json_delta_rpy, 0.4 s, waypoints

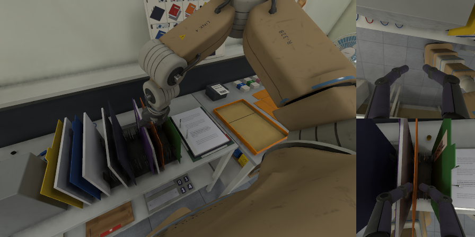R 424 -177 206, 41 1 -91, -20 -98 -9, 14, tips 0 -15 146, 0 15 147. L 318 411 347, 0 0 -100, 0 -100 0, 30, tips 0 24 146, 0 -23 147. Base. Head -37 46. Camera 83 -46 605, 56 -42 -72, -60 -80 0

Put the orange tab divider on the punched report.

{"right": {"position": {"x": 33.3, "y": -6.8, "z": -0.8}, "rotation": {"roll": 7.1, "pitch": -6.2, "yaw": -0.9}, "grip": 0.09, "index": {"index_x": 0.0, "index_y": -1.0, "index_z": 0.0}}, "left": {"position": {"x": 0.0, "y": 0.3, "z": -0.2}, "rotation": {"roll": 0.1, "pitch": 0.0, "yaw": 0.0}, "index": {"index_x": 0.0, "index_y": -0.2, "index_z": 0.1}}, "base": {"forward": 0.0, "left": -0.4, "turn_left": 0.0}, "head": {"pan": 0.1, "tilt": -0.1}}
